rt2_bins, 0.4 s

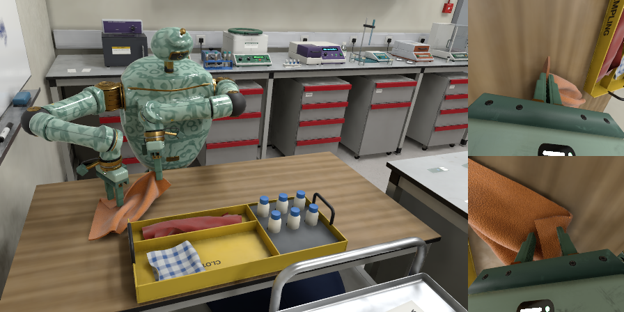R 542 -263 825, -1 0 -100, -88 -48 1, 43. L 512 -114 870, 37 0 -93, 90 -24 36, 3. Base. Camera 1543 -262 1462, -83 34 -44, 35 93 5

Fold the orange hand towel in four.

0 128 128 128 128 128 128 165 128 128 128 128 128 128 247 128 128 128
